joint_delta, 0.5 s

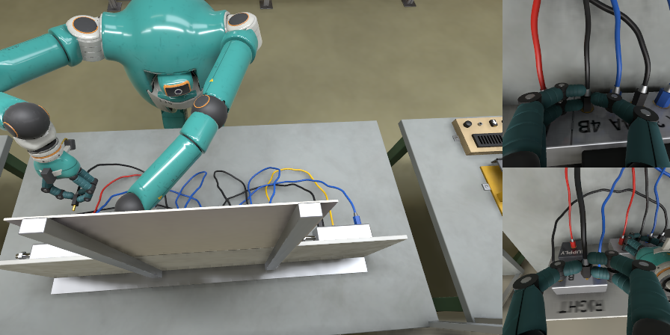R joints 106 70 -61 103 88 -93 -32, 551 -211 229, 34 1 -94, 1 100 1, 8, tips 0 -14 129, 12 9 130, -12 14 131. L joints 116 11 -96 30 105 -82 -49, 634 -30 62, 11 8 -99, 4 100 8, 7, tips 0 14 131, 12 -9 131, -12 -12 132. Torso joints 439. Base. Camera 827 187 931, -43 6 -90, 7 100 3

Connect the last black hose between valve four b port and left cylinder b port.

R500500500500500500500492t500514491i500489493m500486492 L500505501510501501505514t500507499i500489500m500492499 B500500500
